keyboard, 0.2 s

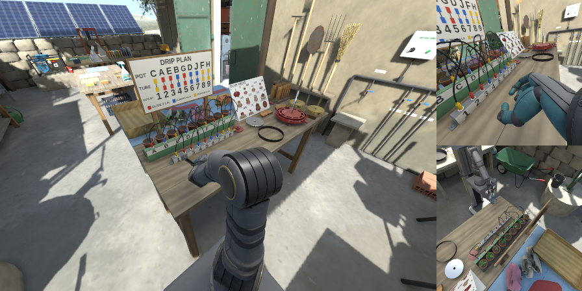R -108 534 540, -58 60 55, 69 0 72, 11, tips 15 23 90, 14 57 91, 5 37 62. Base. Head -39 39. Camera 1507, 0 63 77, 100 0 0

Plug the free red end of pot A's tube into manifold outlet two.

esc
